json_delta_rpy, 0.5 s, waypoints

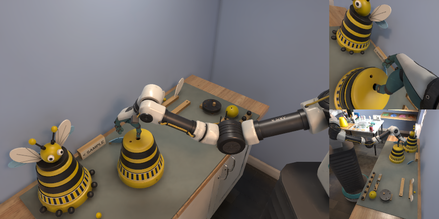R 680 -319 229, -1 0 -100, 94 -35 -1, 64, tips 15 7 124, 23 86 126, 6 86 125, -10 41 66, -22 39 59. Base. Camera 523 390 928, 1 -77 -63, -100 -1 -1

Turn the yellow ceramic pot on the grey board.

{"arm": {"position": {"x": -0.4, "y": 0.3, "z": -13.2}, "thumb": {"thumb_x": 0.1, "thumb_y": 0.1, "thumb_z": 0.0}, "index": {"index_x": 0.0, "index_y": 0.5, "index_z": -0.1}, "middle": {"middle_x": -0.1, "middle_y": 0.5, "middle_z": -0.2}, "little": {"little_x": 0.3, "little_y": -0.1, "little_z": -0.1}}}
